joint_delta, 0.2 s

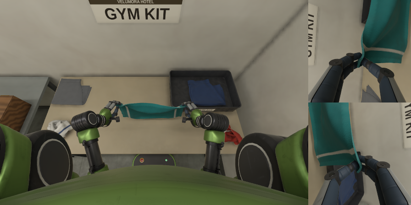R joints 10 -31 139 18 -91 -22, 406 -175 352, 83 32 -45, 48 0 88, 0, tips 0 -7 143, 12 2 145, -12 0 145. L joints 19 -29 138 20 -95 -29, 409 209 353, 83 -33 -45, -48 0 -88, 0, tips 0 8 145, 12 -3 146, -12 -3 147. Torso joints 844. Base. Head 0 64. Camera 92 3 1028, 44 0 -90, 0 -100 0

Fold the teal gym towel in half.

R503500500502500496501t500527482i500479488m500478487 L498499501499501502500t500470480i500523486m500526484 B508550500
